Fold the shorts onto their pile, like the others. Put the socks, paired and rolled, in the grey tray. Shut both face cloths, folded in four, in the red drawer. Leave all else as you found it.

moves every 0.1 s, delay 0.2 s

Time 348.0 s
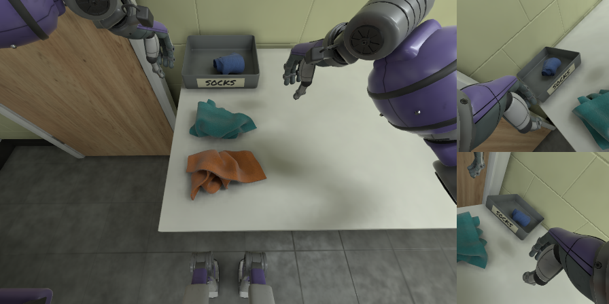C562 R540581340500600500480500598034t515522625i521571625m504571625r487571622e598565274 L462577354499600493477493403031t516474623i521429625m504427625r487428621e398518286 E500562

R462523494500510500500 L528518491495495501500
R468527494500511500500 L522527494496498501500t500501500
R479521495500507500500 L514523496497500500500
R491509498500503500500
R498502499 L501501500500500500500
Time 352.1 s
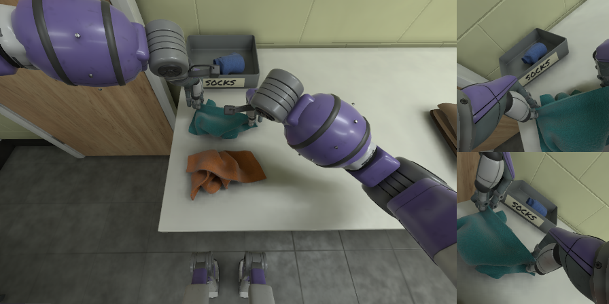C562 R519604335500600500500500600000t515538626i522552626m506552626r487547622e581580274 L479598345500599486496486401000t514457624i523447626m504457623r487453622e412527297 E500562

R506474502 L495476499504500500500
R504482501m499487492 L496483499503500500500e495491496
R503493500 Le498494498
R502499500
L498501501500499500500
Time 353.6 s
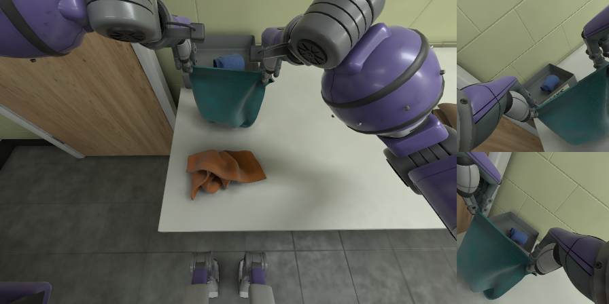C562 R523568341497598520489480597000t515538626i522552626m506550625r487547622e586568283 L479566345502599516488516402000t515456624i523447626m504457623r487453622e403513290 E500562

R503464507509499501500 L500456505513501498500
R503465506509499501500 L500456505512501498500
R503466506508498501500 L500457505512501498500e496487492
R504465507508498502500 L500458504512502498500
R504467507508499502500 L499474503507501499500
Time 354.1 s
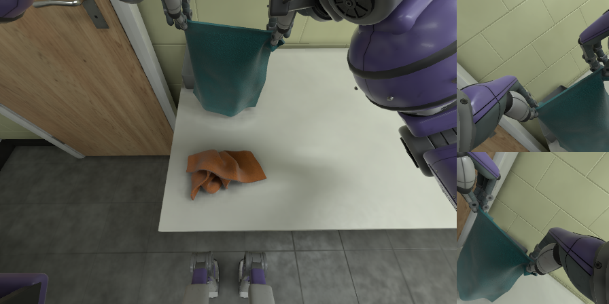C562 R524549345495593536485464592000t515538626i522552626m505550625r487547622e588560288 L480543347506592538485539409000t515456624i523447626m504457623r487453622e400508286 E500562

R503468507508500501500
R502480505505500501500
R502492502
L499500500
hold
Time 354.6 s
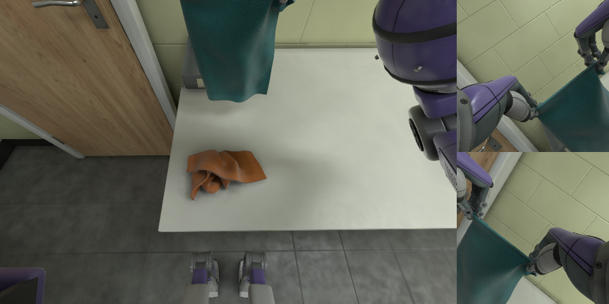C562 R525534348492589546485453587000t515538626i522552626m505550625r487547622e587554291 L481534349508588546485547413000t515456624i523447626m504458623r487453622e400504284 E500562

hold
hold
hold
hold
hold
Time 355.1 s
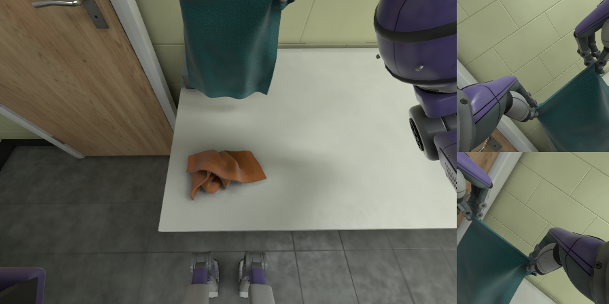C562 R525534348492588546485453587000t515538626i522552626m505550625r487547622e587554291 L481534348508588546485547413000t515456624i523447626m504458623r487453622e400504284 E500562

hold
hold
hold
hold
hold
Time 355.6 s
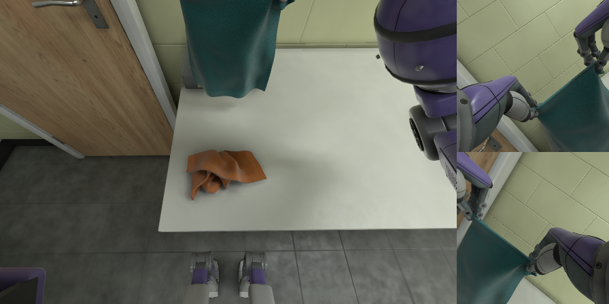C562 R525534348492588546485453587000t515538626i522552626m505550625r487547622e587554291 L481534348508588546485547413000t515456624i523447626m504458623r487453622e400504284 E500562

hold
hold
hold
hold
hold
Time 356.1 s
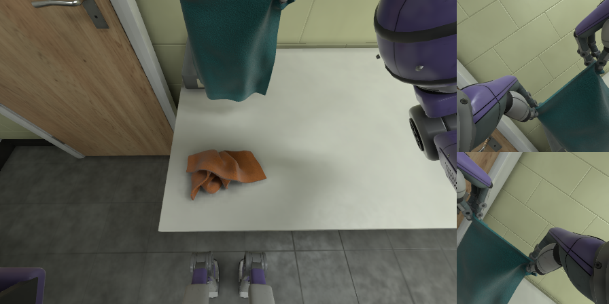C562 R525534348492588546485453587000t515538626i522552626m505550625r487547622e587554291 L481534348508588546485547413000t515456624i523447626m504458623r487453622e400504284 E500562

hold
hold
hold
hold
hold
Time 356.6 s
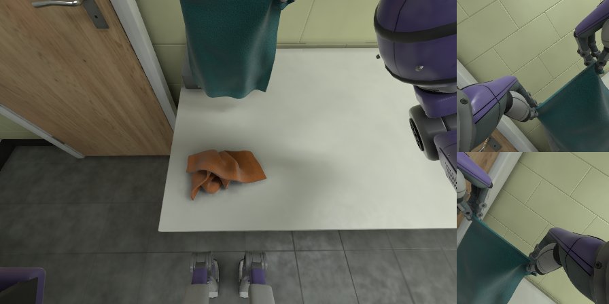C562 R525534348492588546485453587000t515538626i522552626m505550625r487547622e587554291 L481534348508588546485547413000t515456624i523447626m504458623r487453622e400504284 E500562

hold
hold
hold
hold
hold
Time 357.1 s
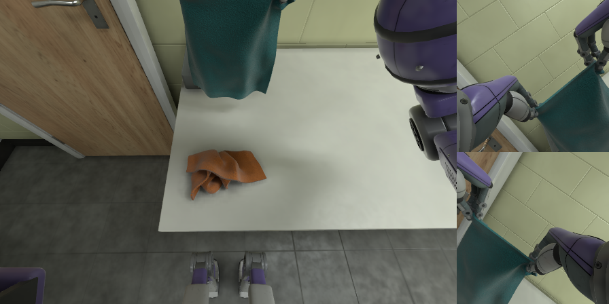C562 R525534348492588546485453587000t515538626i522552626m505550625r487547622e587554291 L481534348508588546485547413000t515456624i523447626m504458623r487453622e400504284 E500562

hold
hold
hold
hold
hold
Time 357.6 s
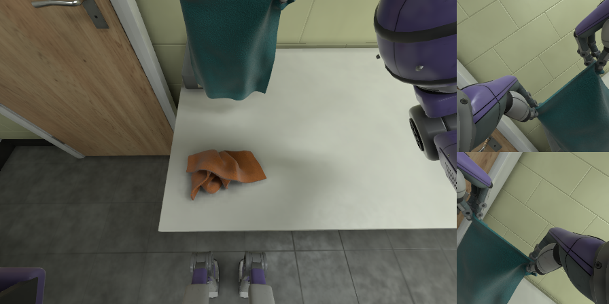C562 R525534348492588546485453587000t515538626i522552626m505550625r487547622e587554291 L481534348508588546485547413000t515456624i523447626m504458623r487453622e400504284 E500562

hold
hold
hold
hold
hold
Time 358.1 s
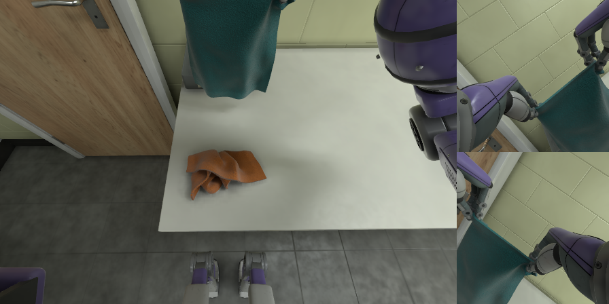C562 R525534348492588546485453587000t515538626i522552626m505550625r487547622e587554291 L481534348508588546485547413000t515456624i523447626m504458623r487453622e400504284 E500562

hold
hold
hold
hold
hold
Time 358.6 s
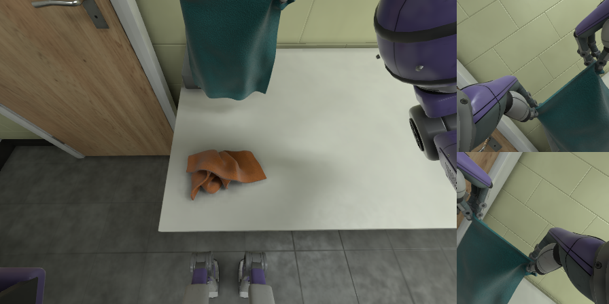C562 R525534348492588546485453587000t515538626i522552626m505550625r487547622e587554291 L481534348508588546485547413000t515456624i523447626m504458623r487453622e400504284 E500562

hold
hold
hold
hold
B500499500
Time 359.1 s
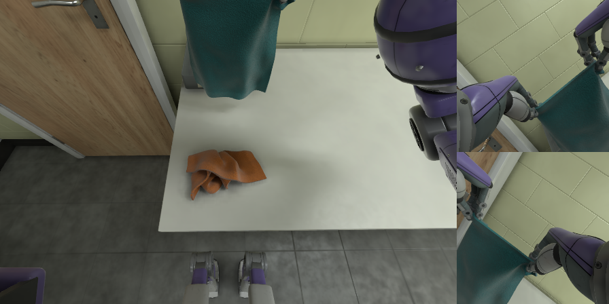C562 R525534348492588546485453587000t515538626i522552626m505550625r487547622e587554291 L481534348508588546485547413000t515456624i523447626m504458623r487453622e400504284 E500562

B499496500
B498493500
B496490500
B495487500
B495484500
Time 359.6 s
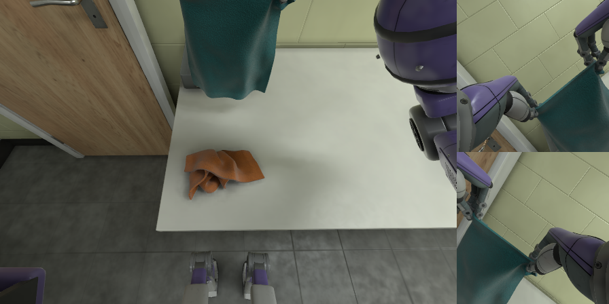C562 R525534348492588546485453587000t515538626i522552626m505550625r487547622e587554291 L481534348508588546485547413000t515456624i523447626m504458623r487453622e399504284 E500562

B494482501
B493479501
B492476500
B492474500
B491472500
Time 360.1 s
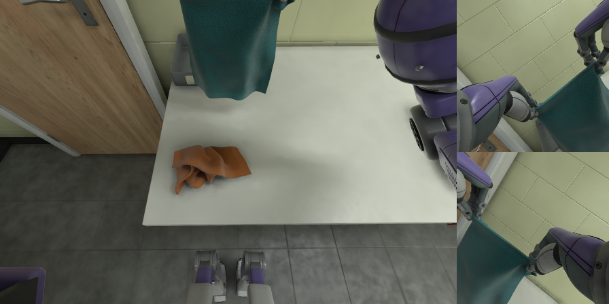C562 R525534348492588546485453587000t515539626i522552626m505550625r487547622e586554291 L481534348508588546485547413000t515456624i523447626m504458623r487453622e399504284 E500562

B490469501
B489467501
B489466501
B488465500
B488463500
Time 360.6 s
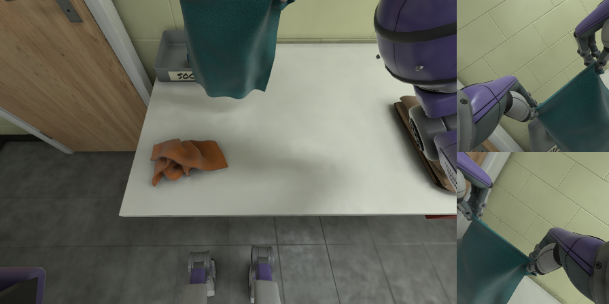C562 R525534348492588546485453587000t515539626i522552626m505550625r487547622e585554292 L481534348508588546485547413000t515456624i523447626m504458623r487453622e398504284 E500562

B488462500
B487461501
L499501501 B487461501
B487460501
B487459500
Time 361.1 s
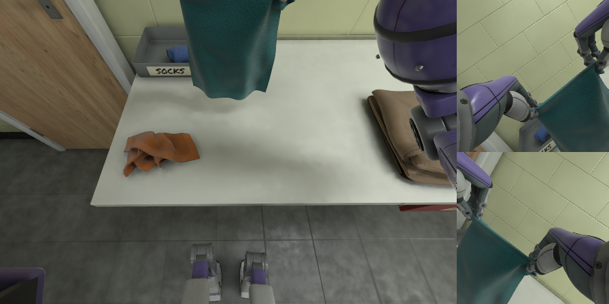C562 R525534348492588546485453587000t515539626i522552626m505550625r487547622e585554292 L481534348508588546485547413000t515456624i523447626m504458623r487453622e397504284 E500562

B487459500
B487460501
B487461501
B487462501
B487463500
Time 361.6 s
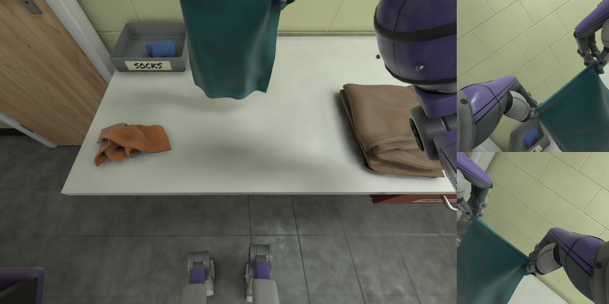C562 R525534348492588546485453587000t515539626i522552626m505550625r487547622e585554292 L481534348508588546485547413000t515456624i523447626m504458623r487453622e397504284 E500562

B488463500
B488464501
B489466501
B490468500
B491470500
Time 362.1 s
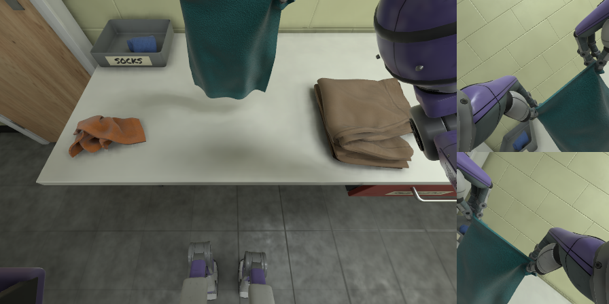C562 R525534348492588546485453587000t515539626i522552626m505550625r487547622e585554292 L481534348508588546485547413000t515456624i523447626m504458623r487453622e397504284 E500562

B491472501
B491474501
B492477500
B493480500
B494482500
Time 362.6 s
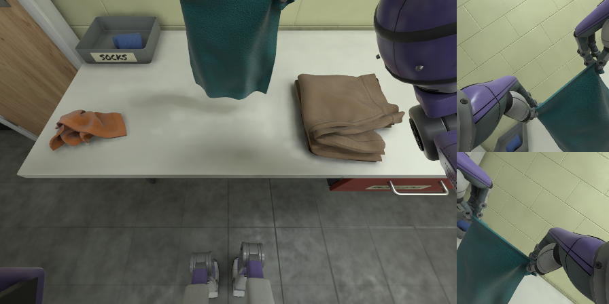C562 R525534348492588546485453587000t515539626i522552626m505550625r487547622e586554292 L481534348508588546485547413000t515456624i523447626m504458623r487453622e398504284 E500562

B495484500
B496487500
B497490500
B498493500
B498496501
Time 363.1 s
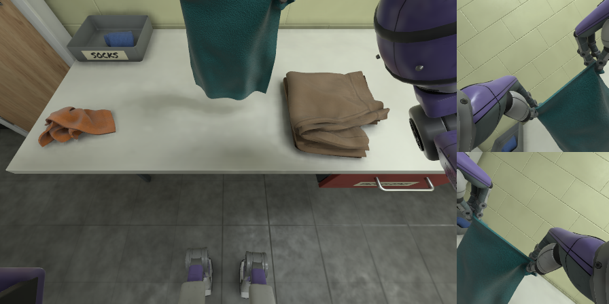C562 R525534348492588546485453587000t515539626i522552626m505550625r487547622e586554291 L481534348508588546485547413000t515456624i523447626m504458623r487453622e399504284 E500562

hold
hold
hold
hold
hold
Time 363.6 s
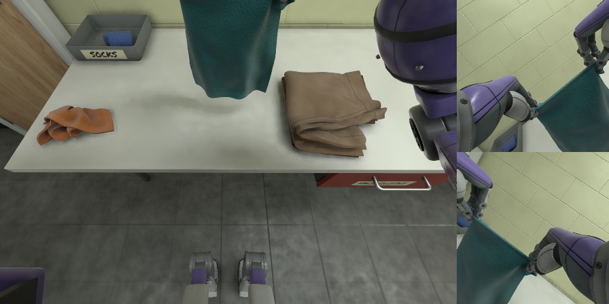C562 R525534348492588546485453587000t515539626i522552626m505550625r487547622e587554291 L481534348508588546485547413000t515456624i523447626m504458623r487453622e400504284 E500562

hold
hold
R500500500 L500500500
hold
hold
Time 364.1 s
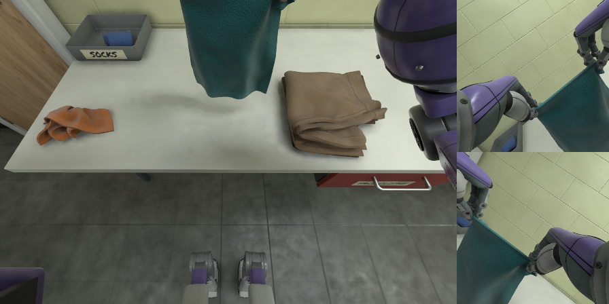C562 R525534348492588546485453587000t515539626i522552626m505550625r487547622e587554291 L481534348508588546485547413000t515456624i523447626m504458623r487453622e400504284 E500562

hold
hold
hold
hold
hold
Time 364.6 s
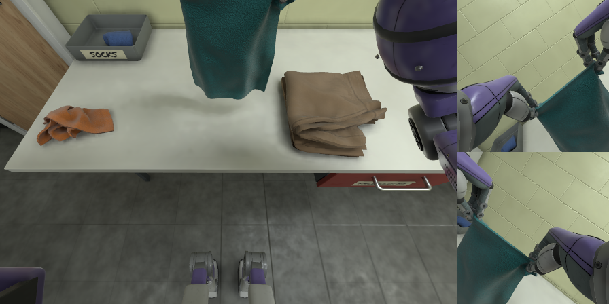C562 R525534348492588546485453587000t515539626i522552626m505550625r487547622e587554291 L481534348508588546485547413000t515456624i523447626m504458623r487453622e400504284 E500562

hold
hold
hold
hold
hold
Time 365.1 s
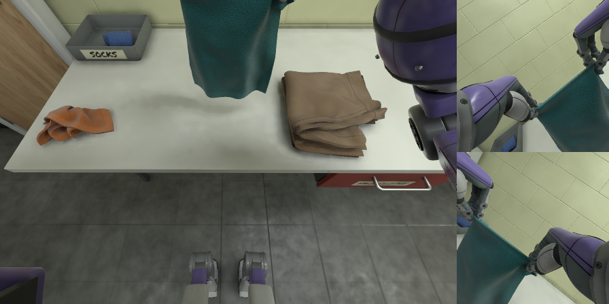C562 R525534348492588546485453587000t515539626i522552626m505550625r487547622e587554291 L481534348508588546485547413000t515456624i523447626m504458623r487453622e400504284 E500562

hold
hold
hold
hold
hold
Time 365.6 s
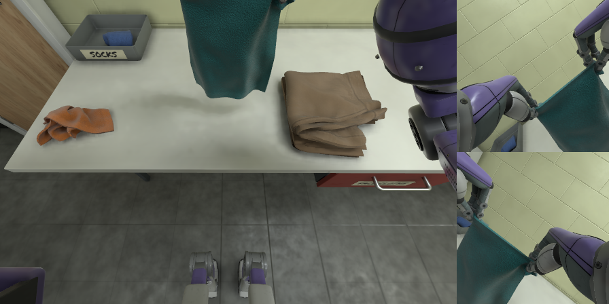C562 R525534348492588546485453587000t515539626i522552626m505550625r487547622e587554291 L481534348508588546485547413000t515456624i523447626m504458623r487453622e400504284 E500562

hold
hold
hold
hold
hold
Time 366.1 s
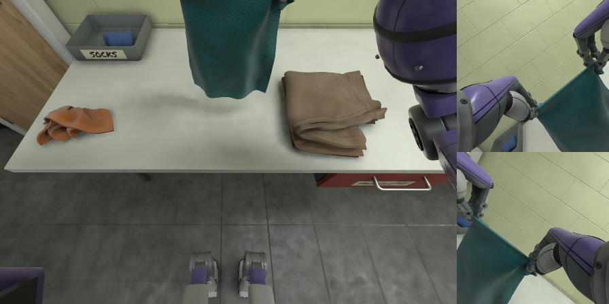C562 R525534348492588546485453587000t515539626i522552626m505550625r487547622e587554291 L481534348508588546485547413000t515456624i523447626m504458623r487453622e400504284 E500562

hold
hold
hold
hold
hold
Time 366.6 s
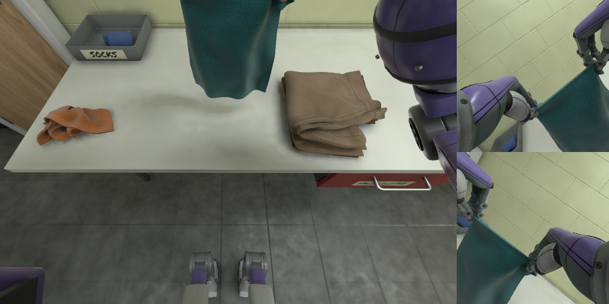C562 R525534348492588546485453587000t515539626i522552626m505550625r487547622e587554291 L481534348508588546485547413000t515456624i523447626m504458623r487453622e400504284 E500562

hold
R501501500 L499502500
R499508496500499500500 L497509496500501500500
R498517491499499500500 L496517492499502500500
R498520489499499500500 L495521489498502500500
R498521488499499500500 L495522489499502500500
R498522488498499499500 L495523489499502500500
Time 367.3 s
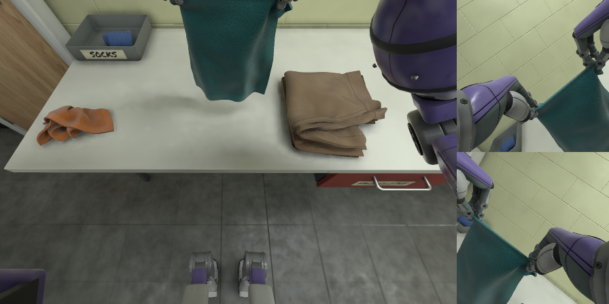C562 R524537346491589545484454587000t515539626i522552626m505550625r487547622e588556290 L480537346509589546483546413000t515456624i523447626m504458623r487453622e398506283 E500562

R498522489498499499500 L495522489498502501500
R497521489499499500500 L495522489498502501500e492509494
R498520489499499500500 L495522490499502500500e492508493
R499519493498499500500 L496520494498501500500
R500517498497499499500 L498518499496500501500
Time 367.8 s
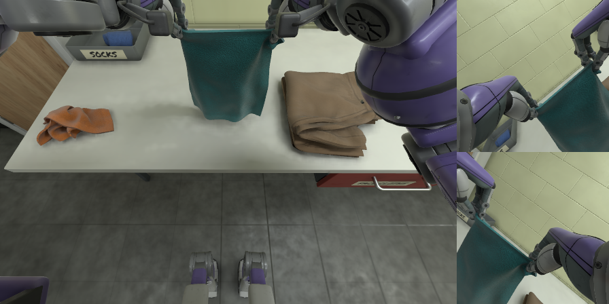C562 R523548340491590543482456588000t515539626i522552626m505550625r487547622e589563285 L478548340510590543480544413000t515456624i523447626m504458623r487453622e394512281 E500562

R501517501496500499500 L499518501496500501500
R502517503496500499500 L499517503496500501500
R501518510496501499500 L499518510495500501500
R501519518495501499500 L499520518495499502500
R501520523494501499500 L499521523495498502500
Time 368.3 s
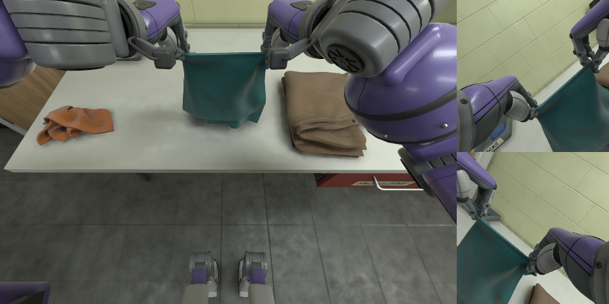C562 R522557338492592538480461590000t515539626i522552626m505550625r487547622e590567281 L478557339510592538479540411000t515456624i523447626m504458623r487453622e394515281 E500562

R501520524494502499500 L499520523494498501500e510503511
R501519523495502499500e495499504 L499520523494499501500e510501510
R501519523495502499500 L499520523495499501500
R502520523495501499500 L499521523495498502500
R501521523494501499500 L499521523494498502500
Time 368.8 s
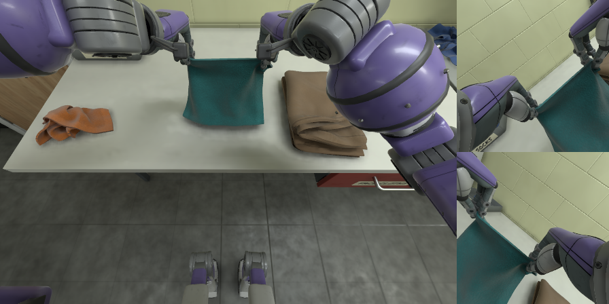C562 R522567349494595529482470594000t515539626i522552626m505551625r487547622e587567283 L478567349507595529480530407000t515455624i523447626m504458623r487453622e399517286 E500562

R501519523495502499500 L499520523494499501500
R501519523495502499500 L499520523494499501500
R501519522495501499500 L498519522495499501500e516503512
R502518522494500499500 L499518522494499501500
R502517522494500499500 L499517522494500501500
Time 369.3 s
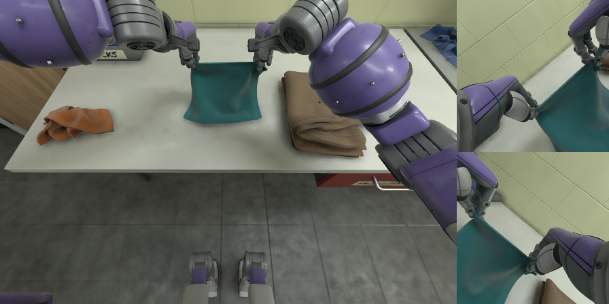C562 R522578360497598520484480597000t515539626i522552626m505551625r487547622e582568286 L478578361504598519481520404000t515455624i523447626m504458623r487453622e406520293 E500562

R501517522494500499500 L499518522494500502500
R501517522494500499500 L498518521494500502500
R502517521494500499500 L498518521494500501500
R502518521495501499500 L499518522494500501500
R502518522495501499500 L499518522494499502500
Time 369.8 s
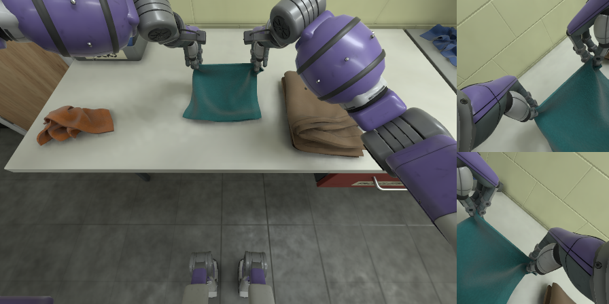C562 R522587371498600508483492598000t515539626i522552626m505551625r487547622e575565291 L478587372502600508481508402000t515455624i523447627m504458623r487453622e415522298 E500562

R502517522494500498500 L498517521495499502500
R501516521494500498500 L498517521495500501500
R501515519495500499500 L498515520495500501500e525509508
R502512517497500499500 L498513517496500501500
R502511517498500499500 L499511517498500501500
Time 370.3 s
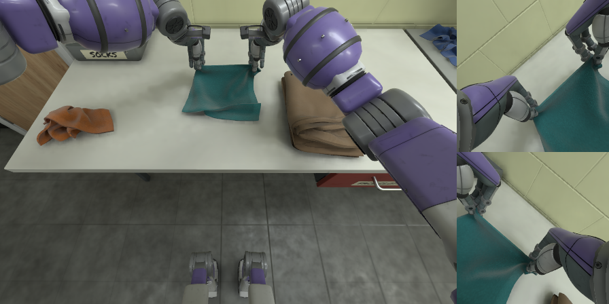C562 R522595382501600497484503599000t515539626i522552626m505551625r487547622e565561297 L478595383500600497481497402000t515455623i523447627m504458623r487453622e427528304 E500562

R502510517498500499500 L498511517498500501500
R502511517497501500500 L498511517497500501500
R502510515497501500500 L498510515497499501500
R502507509 L498507509
R502503503500500499500 L499503503500500501500
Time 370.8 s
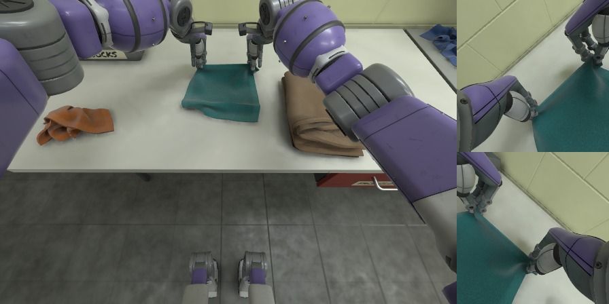C562 R522601391501600491484509598000t515539626i522552626m505551625r487547622e554553302 L478601391499600491481491402000t515455623i523447627m504458623r487453622e441534307 E500562

hold
hold
R502485501503500500500 L498486501503500500500
R502469501507500501500 L498469501507500499500
R502461500509500501500 L498460500509500498500
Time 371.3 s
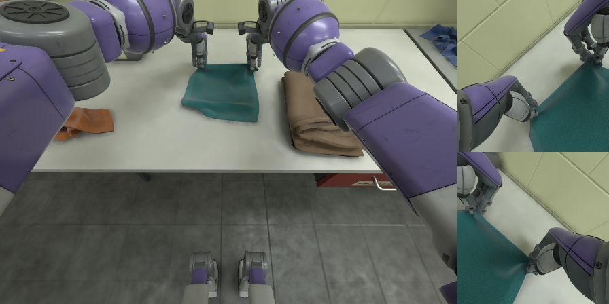C562 R522602393501599490484510598000t515539626i522552626m505551625r487547622e550550304 L479602394498599490481490402000t515455623i523447627m504458623r487453622e447536307 E500562

R502461500509500501500e522500498 L498461500509500498500e475474496
R502462501508500501500 L498462501508500499500
R502463501508500501500 L499462501508500499500
R502465502507500501500 L499465502507499499500
R502466503506500501500 L498466503506500499500
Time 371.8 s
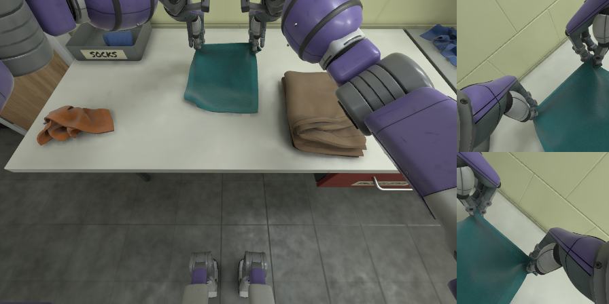C562 R522583394500600504483496599000t515539626i522552626m505551625r487547622e560551302 L479583395501600504481504402000t515455623i523447627m504458623r487453622e434524306 E500562

R502468504506501501500 L498468504506500499500
R502468505506501501500 L499468505506500499500e494486496
R502468505506500501500 L499468505506500498500e495484496
R502468505506500501500 L499468504506500499500
R502468505506500501500 L498468504506500499500
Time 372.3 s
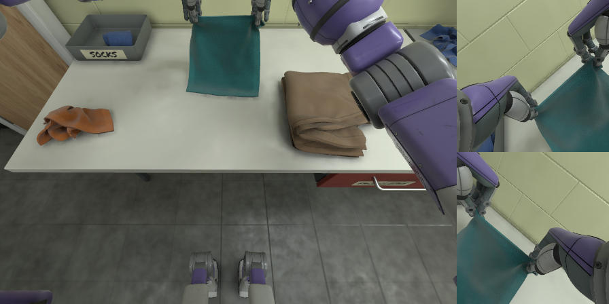C562 R522565396498599516484484597000t515539626i522552626m505551625r487547622e563547303 L479565397503599516481516403000t515455623i523447626m504458623r487453622e429516304 E500562

R501471504505500501500 L498471504505500499500
R501482502503500501500 L499482503
R502493501 L499494502
R502500501
hold
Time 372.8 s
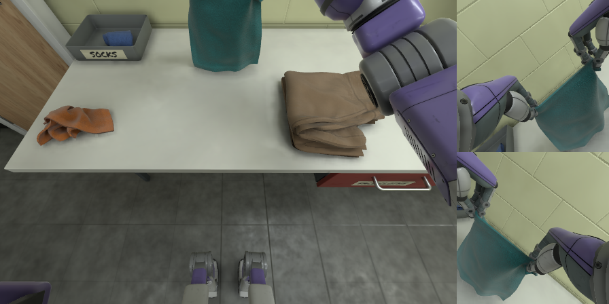C562 R522550398496597525484475595000t515539626i522552626m505551625r487547622e563541304 L479550399505597525482525405000t515455623i523447626m504458623r487453622e427510303 E500562

hold
R501502499 L498502499
R501508493501500500500 L498508492501500500500
R502515485 L499515485
R501519481501501500500e518520490 L499518482501500500500
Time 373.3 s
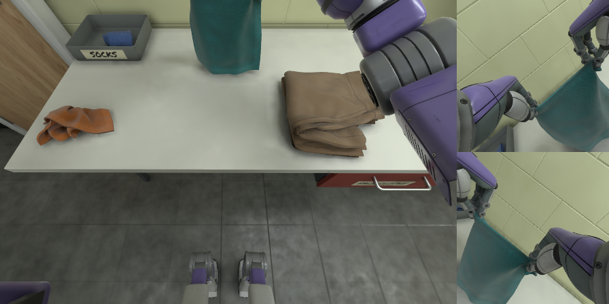C562 R522550398495597525484475595000t515539626i522552626m505551625r487547622e564541304 L479550399505597525482525405000t515455623i523447626m504458623r487453622e427510303 E500562

R501518481501501500500 L499519481501499499500
R502516480501500500500 L498517479501499499500e483501492
R501515478501500500500 L498515477501500500500
R501514476501500500500 L499512476
R501513476501500500500 L499514476501500500500
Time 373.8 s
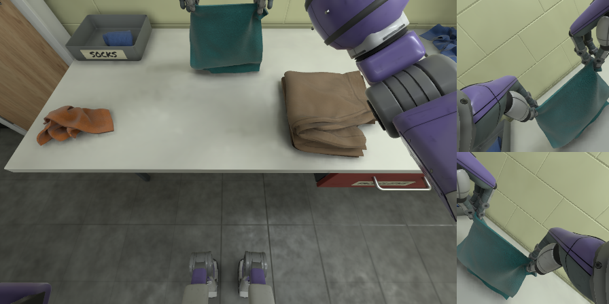C562 R522558389496596528485472595000t515539626i522552626m505551625r487547622e571551299 L479558389505596527483528406000t515455623i523447626m504458623r487453622e419512299 E500562

R501513476 L499513477
R501513477501500500500 L499514477
R501513476 L499513476501500500500
R501513476 L499513476e487505492
R501515477 L498515476e489506493
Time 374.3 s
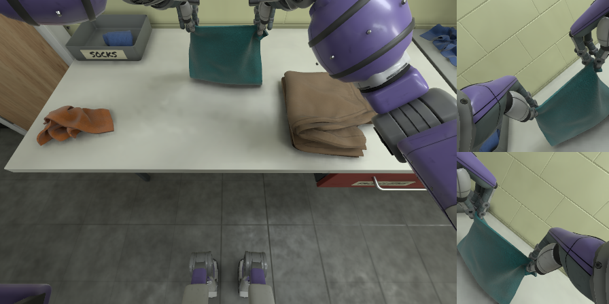C562 R522564376495595530484470594000t515539626i522552626m505551625r487547622e578560293 L478564377505595529482530406000t515455623i523447626m504458623r487453622e411514295 E500562

R501517477499499500500 L499517477499501500500e491505494
R501517477 L499518477498501500500
R501517477499499500500 L499518477
R501518476498499500500 L498519476498500500500
R501518477 L499518477498501500500
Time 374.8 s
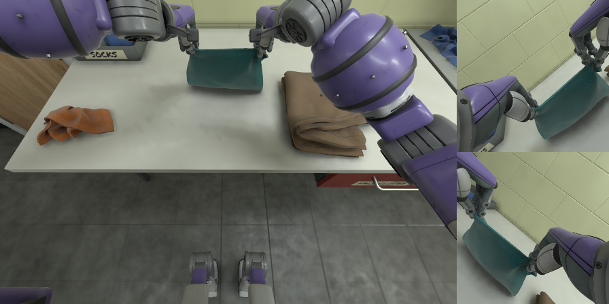C562 R522572364495595530484470594000t515539626i522552626m505551625r487547622e583566286 L478572365506595530481530407000t515455623i523447626m504458623r487453622e405517292 E500562

R501518477 L499518477
R501518477498500500500e510507486 L499518476499501501500
R501517476498499499500 L499518476498501501500
R501517476498499499500 L499518476e495507496
R501518477 L499519476498500500500e495507496
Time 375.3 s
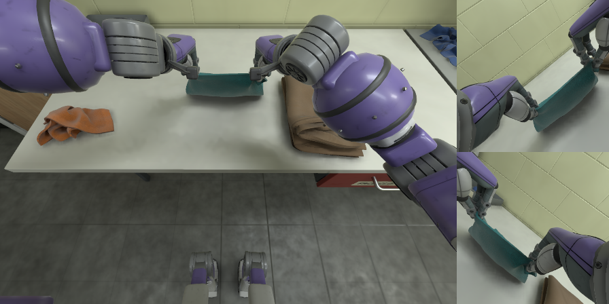C562 R522581352495596528483472594000t515539626i522552626m505551625r487547622e588572278 L478581352506596528480528406000t515455623i523447626m504458623r487453622e401523289 E500562

R501518477499499500500 L499518476498501500500
R501516477498499500500 L499517478498501501500
R500515478497499500500 L498516478498501501500
R501514480497499499500 L499514479497501501500
R501514480498499499500 L499515479
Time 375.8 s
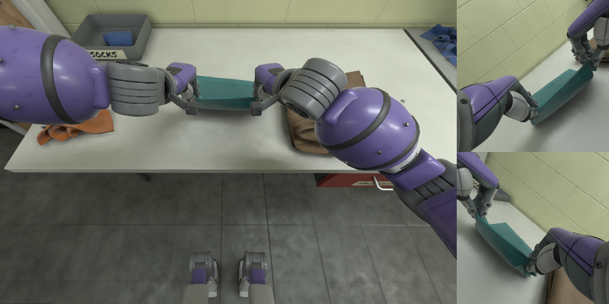C562 R522590339495597525481474595000t515539626i522552626m505551625r487547622e592576270 L478589340506597525478526406000t515455623i523447626m504458623r487453622e399527287 E500562

R501514479498499499500 L499515479497501501500e499506498
R501515478497499499500 L498515479497501501500e498506497
R501515478497499500500 L499514479497501500500e498506497
R500514479497499500500 L499515479497501500500
R501514479 L498515479497501501500
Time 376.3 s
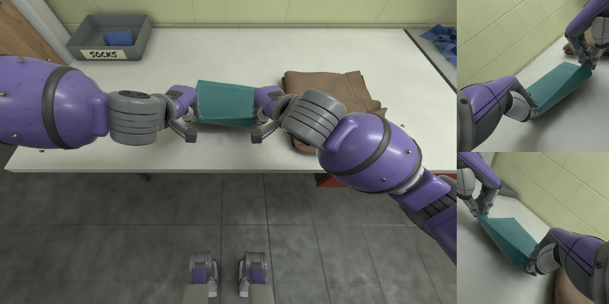C562 R522597328496598521479479595000t515539626i522552626m505551625r487547622e594579264 L478596328505598521476521405000t515455623i523447627m504458623r487453622e398531285 E500562

R501513481498499499500 L499514480
R501509487 L499510487
L499505495
L499502499499500500500
hold
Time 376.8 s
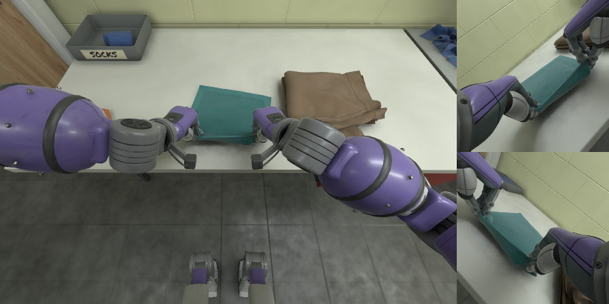C562 R522603318496598518477482596000t515539626i522552626m505551625r487547622e597580257 L478603319505598518475518405000t515455623i523447627m504458623r487453622e397536284 E500562

hold
L499502500t506465479i495528486
L499504500t504476487i497520491m500500498r500496500
L499505499t501499498i498500499m500487502r500489501
L499504499t501516501i499493498m499482502r499484501
